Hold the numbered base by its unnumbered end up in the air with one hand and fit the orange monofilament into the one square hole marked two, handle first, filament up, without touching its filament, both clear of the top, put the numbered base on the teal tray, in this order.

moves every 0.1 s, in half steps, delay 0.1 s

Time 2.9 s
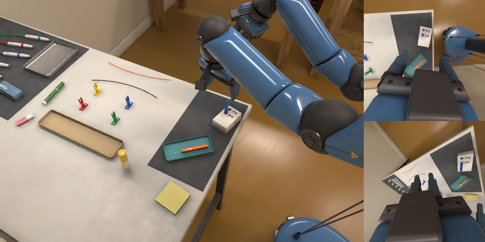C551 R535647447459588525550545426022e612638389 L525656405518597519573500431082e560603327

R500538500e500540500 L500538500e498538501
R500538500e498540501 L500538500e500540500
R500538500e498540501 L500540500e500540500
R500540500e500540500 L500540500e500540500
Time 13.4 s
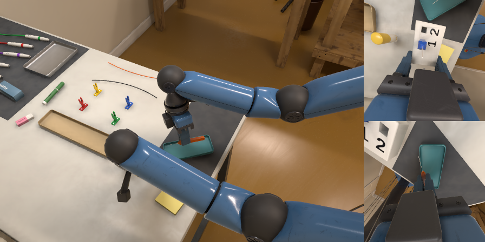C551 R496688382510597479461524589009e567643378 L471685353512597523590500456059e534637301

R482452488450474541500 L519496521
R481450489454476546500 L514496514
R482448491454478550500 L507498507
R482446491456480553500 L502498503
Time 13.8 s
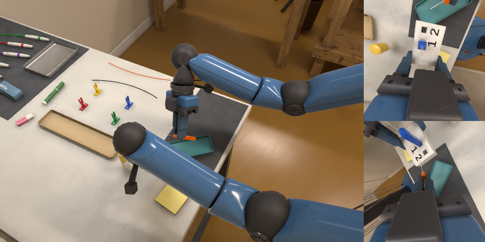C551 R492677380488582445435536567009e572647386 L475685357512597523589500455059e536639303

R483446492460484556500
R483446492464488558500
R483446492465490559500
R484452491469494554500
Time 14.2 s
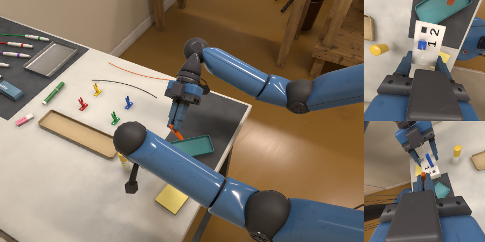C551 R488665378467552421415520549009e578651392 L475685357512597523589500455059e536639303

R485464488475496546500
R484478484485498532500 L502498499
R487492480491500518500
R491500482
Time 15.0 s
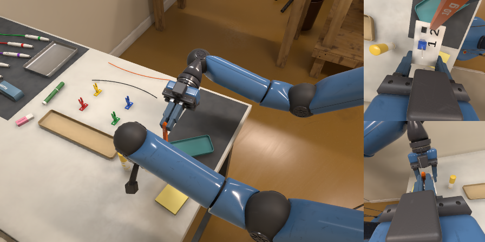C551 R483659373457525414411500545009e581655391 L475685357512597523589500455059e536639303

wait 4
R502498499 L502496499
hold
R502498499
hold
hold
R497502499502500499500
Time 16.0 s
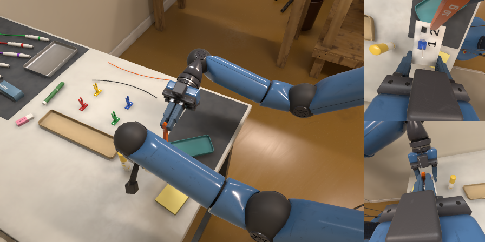C551 R483659373457526414411500545009e581655391 L475685357512597523589500455059e536639303

R492506498504500499500
R488510496508500497500
R485514496508500494500
R486514497507500496500
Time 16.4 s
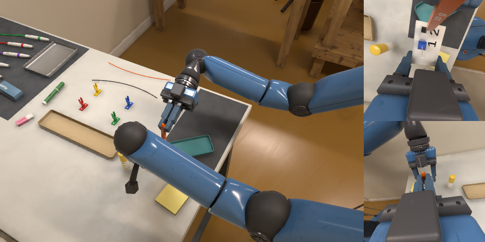C551 R482660373457529414411500545009e580653391 L475685357512597523589500455059e536639303

R492514498505500497500
R497514499
R500510500
R502506499
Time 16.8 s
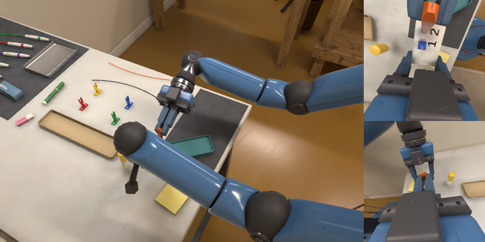C551 R479664372458533415411501545009e577651391 L475685357512597523589500455059e536639303

R502506499
hold
hold
hold
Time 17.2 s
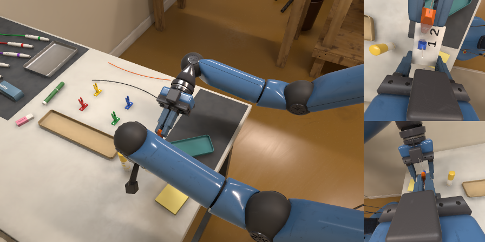C551 R479665372458533416411501545009e578651391 L475685357512597523589500455059e536639303

R502502499
R502504499
R502510499
R502514499
R502516499
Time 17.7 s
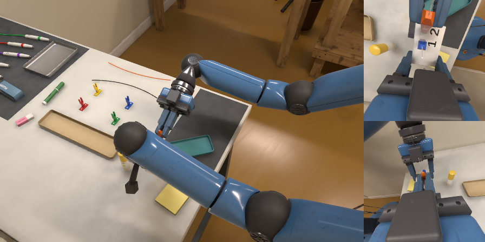C551 R479667372458533416411501545009e578652391 L475685357512597523589500455059e536639303

R502514499
R502512499
R502510499
R502506499
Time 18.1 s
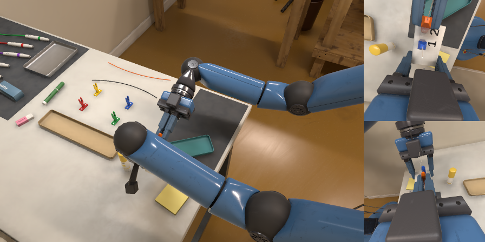C551 R479670372458533416411501545009e578652390 L475685357512597523589499455059e536639303

R500504500
hold
R503502501 L501494502
hold
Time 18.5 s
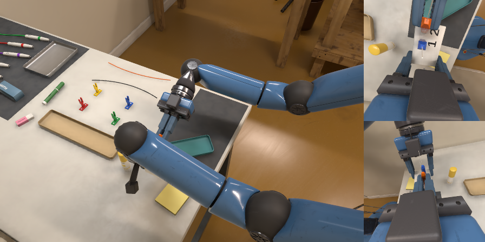C551 R479671372458533415411501545009e578651391 L475685357512597522589499455059e536639303

R502502499
R502502499500500500513
hold
hold
hold
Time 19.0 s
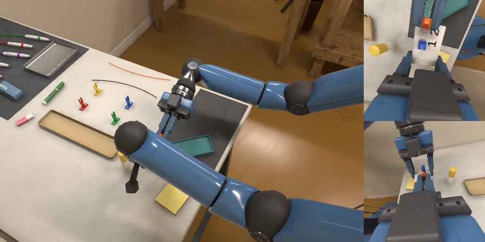C551 R479671372458532415411500545009e578652391 L475685357512597522589499455059e536639303

hold
L502500499500500500500
L502498499
R503496505 L502498499
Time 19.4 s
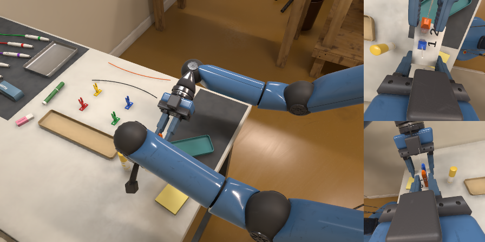C551 R480671372458533415411501545022e578652390 L475685357512597523589500455059e536639303

R507494514
R513494530
R517490544501502502500
R516480559502504503500 L505498504500494500500
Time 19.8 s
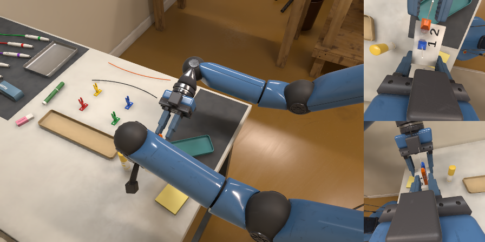C551 R481670375458533415411501545022e579652392 L475685357512597523589500455059e536639303

R514472570503506505500 L508498509500484500500
R510460580504510507500 L516502516500470500500
R506452585504512507500 L522504522500458500500
R503448587506512508500 L525504527500448500500
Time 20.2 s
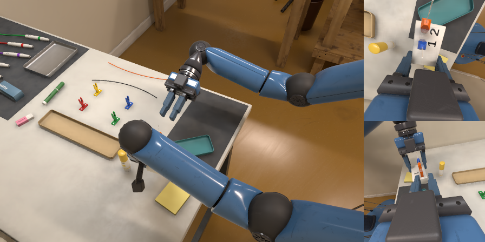C551 R484665391452533419413496549022e581651399 L477685359509597524594500467059e539642303

R504450584506510508500 L528504532502442499500
R504454577504510507500 L530504530502438499500
R502460568504510507500 L532504529500438500500
R502472547503506505500 L530506530500438500500
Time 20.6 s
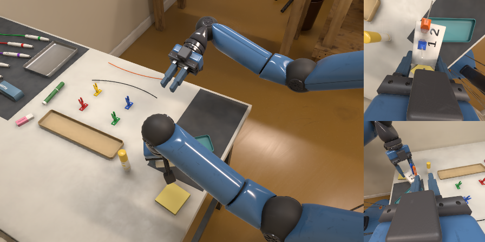C551 R484654410444533424418489556022e581645407 L483687366498597526599500510059e546650304

R502482528501504502500 L530506530500438500500
R501492512 L531504528500438500500
L531504528503438501500
L532506529503438501500
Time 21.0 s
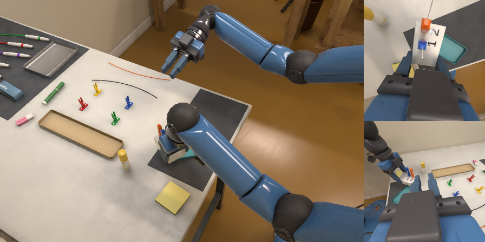C551 R484650417441533427420487559022e581642411 L489688372486597521583500555059e554654308

L532504529500438500500
L532504529500438500500
L532504527501438502500
L532504527501438502500
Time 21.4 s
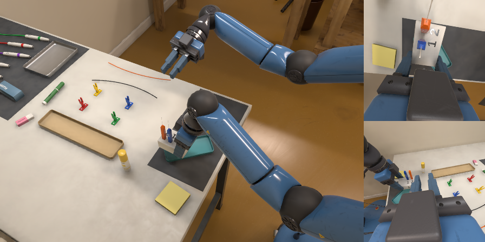C551 R484650417440533427420487559022e581642411 L496690379477597512548500588059e560654313

L532504527500438500500
L531506525500440500500
L530508523501446502500
L524512518503460501500
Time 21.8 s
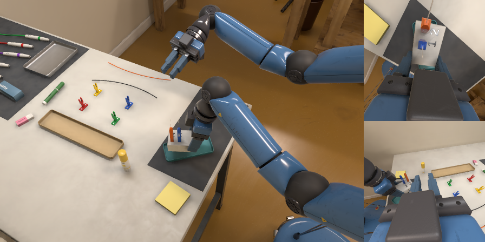C551 R484650417440533427420487559022e581642411 L503692385474597500502501600059e563650320

L515512512502474499500
L506510506500486500500
L503506501
hold
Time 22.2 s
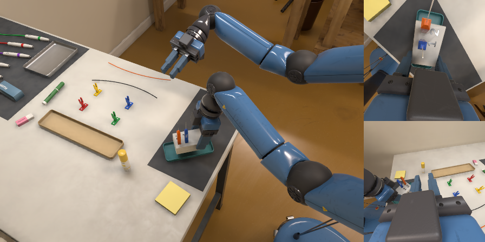C551 R484650417440533427420487559022e581642411 L506695388475597495480500598059e564647324

hold
hold
L500504500
L500510500
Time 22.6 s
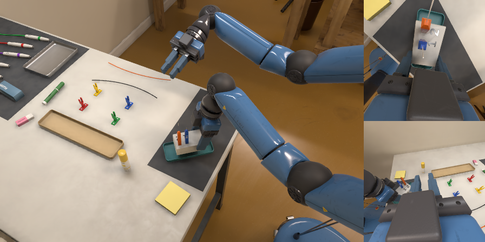C551 R484650417440533427420487559022e581642411 L507695388475597495480500598059e564648324

L502516499
L502518499
L503516501
L501512502
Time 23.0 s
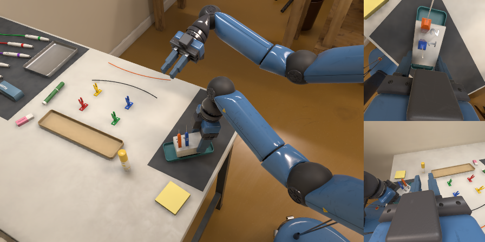C551 R484650417440533427420487559022e581642411 L507699388475597494480500598059e565648323

L500510500
L500506500
hold
hold
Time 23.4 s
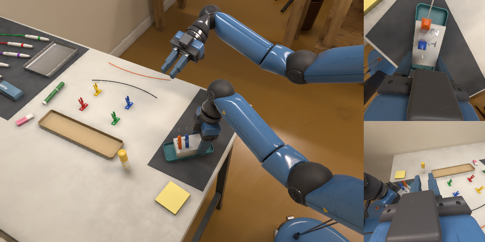C551 R484649417440533427420487559022e581642411 L507701388475597495480500598059e564648324

hold
L500498500
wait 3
L500500500500500500523
hold
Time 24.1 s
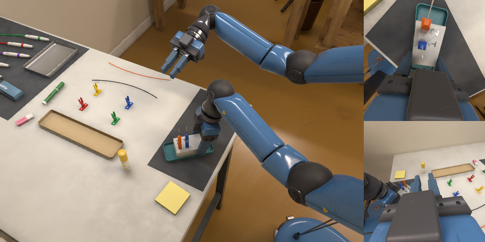C551 R484650417440533427420487559022e581642411 L507701388475597494480500598059e564648324

hold
hold
hold
hold
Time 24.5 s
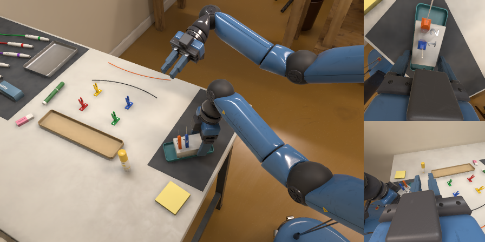C551 R484650417440533427420487559022e581642411 L507701388475597494480500598082e564648324

L502498499
L504494499
L507486500
L513472501
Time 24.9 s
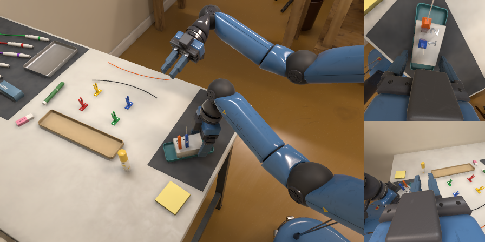C551 R484650417440533427420487559022e581642411 L507700388475597495480500598082e565648324

L517458503
L522448504
L524442503
L521444503
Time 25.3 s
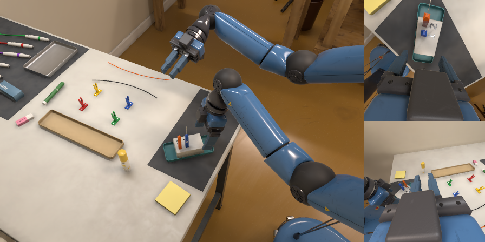C551 R484650417440533427420487559022e581642411 L511691389475597495480500598082e566649324

L517454503
L512470504
L507482503
hold
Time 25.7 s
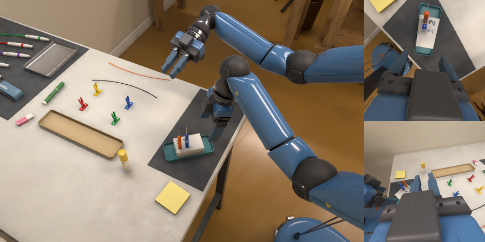C551 R484650417440533427420487559022e581642411 L515682390475597495480500598082e567647326

hold
hold
hold
hold
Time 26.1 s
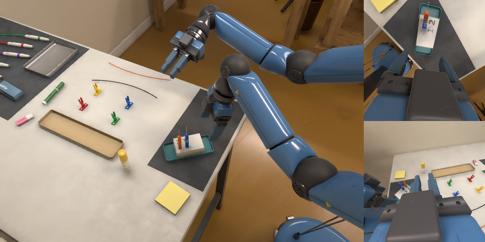C551 R484650417440533427420487559022e581642411 L515681390475597494480500598082e567647326

hold
hold
hold
hold
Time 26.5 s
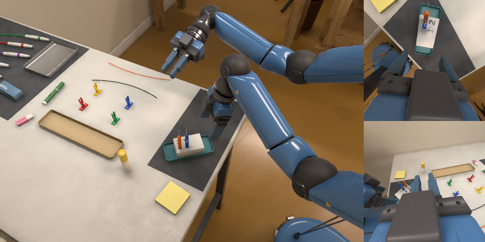C551 R484650417440533427420487559022e581642411 L515681390475597494480500598082e567647326

done
